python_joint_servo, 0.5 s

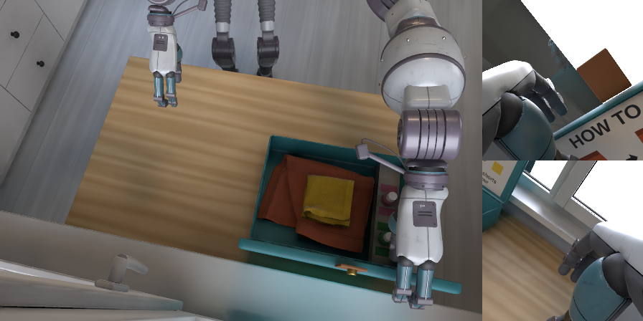R joints 147 54 -121 134 45 -73 98, 657 -180 1008, 18 -2 -98, 98 -12 18, 65, tips 21 16 153, 30 101 155, 6 101 155. L joints 115 23 -55 42 49 -45 8, 1153 290 1168, 46 4 -89, -89 11 -45, 62, tips 21 -17 153, 30 -99 154, 6 -100 155. Torso joints 408. Camera 1217 38 1873, -37 -4 -93, 0 100 -4
right.servo_j([2.558, 0.946, -2.117, 2.344, 0.794, -1.276, 1.703])
right.gripper.move(0.065)
right.move_thumb(0.021, 0.016, 0.153)
right.move_index(0.030, 0.101, 0.155)
right.move_middle(0.006, 0.101, 0.155)
left.servo_j([2.010, 0.409, -0.965, 0.727, 0.848, -0.789, 0.147])
left.gripper.move(0.062)
left.move_thumb(0.021, -0.017, 0.153)
left.move_index(0.030, -0.099, 0.154)
left.move_middle(0.006, -0.100, 0.155)
torso.move(0.408)

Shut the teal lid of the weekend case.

right.move_thumb(0.021, 0.015, 0.153)
left.servo_j([1.960, 0.432, -0.962, 0.781, 0.824, -0.777, 0.177])
left.move_thumb(0.021, -0.016, 0.153)
left.move_middle(0.006, -0.099, 0.155)
